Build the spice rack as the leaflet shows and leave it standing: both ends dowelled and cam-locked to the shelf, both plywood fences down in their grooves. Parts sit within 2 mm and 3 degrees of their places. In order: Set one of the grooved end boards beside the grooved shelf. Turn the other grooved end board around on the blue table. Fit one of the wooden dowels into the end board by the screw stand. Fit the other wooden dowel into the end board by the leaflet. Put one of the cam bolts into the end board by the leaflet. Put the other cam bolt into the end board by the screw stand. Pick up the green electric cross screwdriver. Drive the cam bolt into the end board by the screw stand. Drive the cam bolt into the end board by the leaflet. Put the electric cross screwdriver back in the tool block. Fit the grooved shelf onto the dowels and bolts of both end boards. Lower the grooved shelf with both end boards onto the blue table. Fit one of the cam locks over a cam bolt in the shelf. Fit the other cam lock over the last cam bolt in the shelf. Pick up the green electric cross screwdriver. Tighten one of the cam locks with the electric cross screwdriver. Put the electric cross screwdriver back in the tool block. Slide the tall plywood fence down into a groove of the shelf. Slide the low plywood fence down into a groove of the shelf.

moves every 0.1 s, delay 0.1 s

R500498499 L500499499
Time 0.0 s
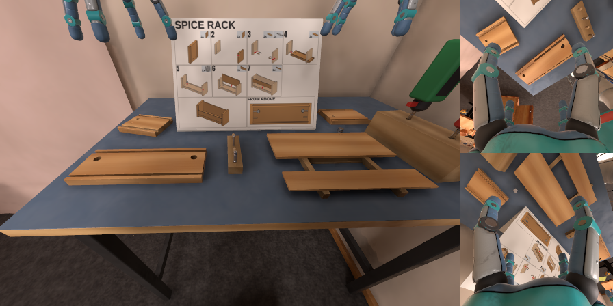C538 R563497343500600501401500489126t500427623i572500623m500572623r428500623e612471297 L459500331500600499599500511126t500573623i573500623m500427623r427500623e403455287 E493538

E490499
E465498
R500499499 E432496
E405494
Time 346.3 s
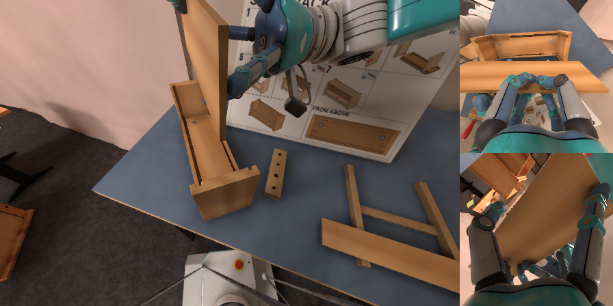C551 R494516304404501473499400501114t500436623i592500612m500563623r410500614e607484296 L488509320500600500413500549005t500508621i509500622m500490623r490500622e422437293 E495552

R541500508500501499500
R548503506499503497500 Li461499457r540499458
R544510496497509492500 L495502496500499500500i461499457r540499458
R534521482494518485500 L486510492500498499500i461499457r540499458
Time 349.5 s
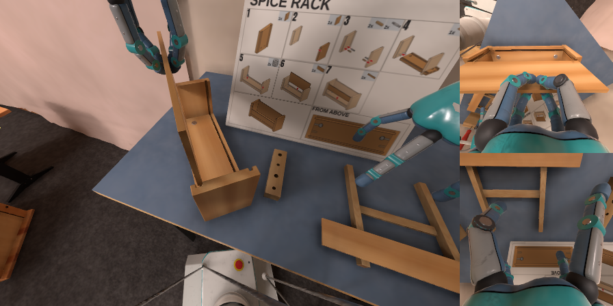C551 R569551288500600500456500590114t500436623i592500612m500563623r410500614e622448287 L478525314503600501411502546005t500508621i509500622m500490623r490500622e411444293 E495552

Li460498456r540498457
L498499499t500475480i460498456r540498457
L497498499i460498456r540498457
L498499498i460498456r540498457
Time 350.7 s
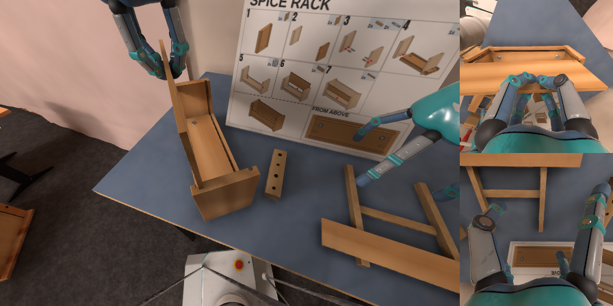C551 R569551288500600500456500590114t500436623i592500612m500563623r410500614e622448287 L478527313504600500411503546005t500508621i509500622m500490623r490500622e411445293 E495552

Li460498455m499541454r540498457
L499498499501499500500i460498455m499541454r540498457
L498498499i460498455m499541454r540498457
L498500500500499500500i460498455m499541454r540498457
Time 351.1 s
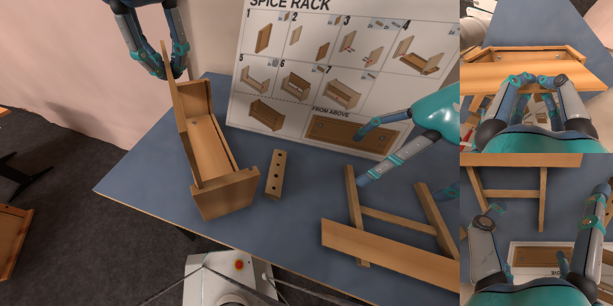C551 R569551288500600500456500590114t500436623i592500612m500563623r410500614e622448287 L478527313504600500411504546005t500508621i509500622m500490623r490500622e411446293 E495552

L500501501499500500500i460498455m499541454r540498457
L501501501i460498455m499541454r540498457
Li460498455m499541454r540498457
Li460498455m499541454r540498457
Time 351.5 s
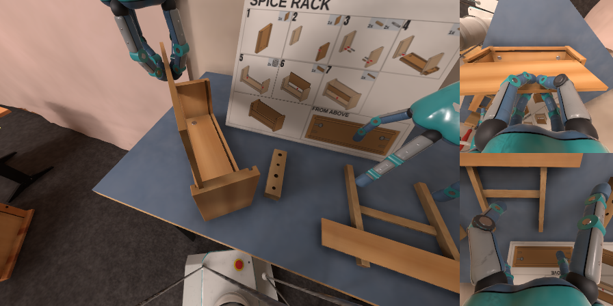C551 R569551288500600500456500590114t500436623i592500612m500563623r410500614e622448287 L478527314504600498411504545005t500508621i509500622m500490623r490500622e411446293 E495552

L500499499i460498455m499541454r540498456
Li460498455m499541454r540498457
Lt500475481i460498455m499541454r540498457
Li460498455m499541454r540498457
L499497501501501500500i460498455m499541454r540498457
L499495502502501500500i460498455m499541454r540498457
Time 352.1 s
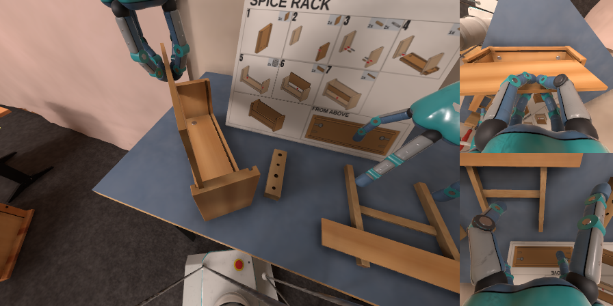C551 R569551288500600500456500590114t500436623i592500612m500563623r410500614e622448287 L478528314504600498411504546006t500509622i509500622m500490623r490500622e411446293 E495552

L499497502503500501500i460498455m499541454r540498457
L500499500503500501500i460498455m499541454r540497457
Li460498455m499541454r540497457
L501499499i460498455r540497456
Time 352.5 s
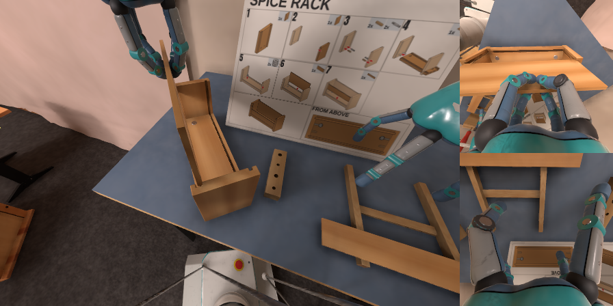C551 R569551288500600500456500590114t500436623i592500612m500563623r410500614e622448287 L477527314504600501411503546006t500509622i509500622m500490623r490500622e411446293 E495552

L501499499501499500500i460498455r540497456
Li460498455m499541454r540497457
Li460498455m499541454r540497457
Li460498455m499541454r540497457
L500499499501501500500i460498455m499541454r540497457
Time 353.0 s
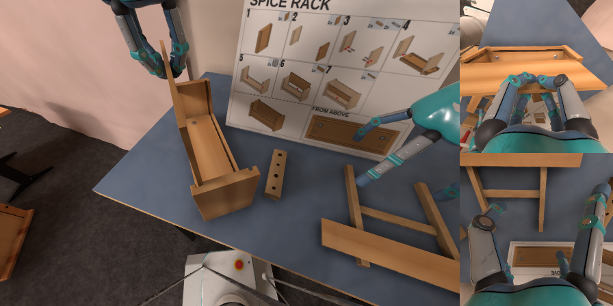C551 R569551288500600500456500590114t500436623i592500612m500563623r410500614e622448287 L477527314504600501411503546006t500509622i509500622m500490623r490500622e411446293 E495552

L499499499i460498455m499541454r540497457
L499499499501501500500i460498455m499541454r540497457
L499499499i460498455m499541454r540497457
Li460497455r540497457
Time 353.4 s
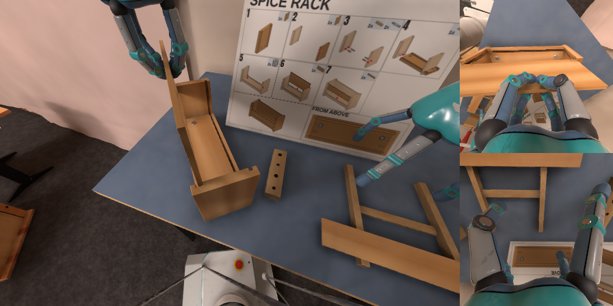C551 R569551288500600500456500590114t500436623i592500612m500563623r410500614e622448287 L477527314504600501412503547006t500509622i509500622m500490623r490500622e411446293 E495552

L501499499501499501500i460497455r540497457
L501500498i460497455r540497457
L501500497502500501500i460497455r540497457
Li460497455r540497457
